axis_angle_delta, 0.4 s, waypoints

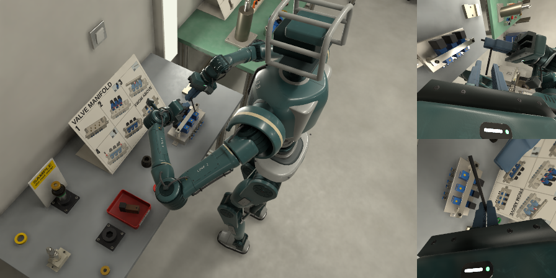R 407 18 183, 40 41 -82, 62 54 58, 5. L 383 94 214, -9 -86 -51, -41 -43 80, 24. Base. Camera -90 896 1419, 22 -50 -84, -87 -49 7

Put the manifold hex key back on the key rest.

right position: 0.0 0.0 0.0; rotation: -0.33 -0.27 0.90 0.1; gripper: 0.0
left position: -1.2 -4.1 -1.8; rotation: -0.76 0.38 -0.52 2.2
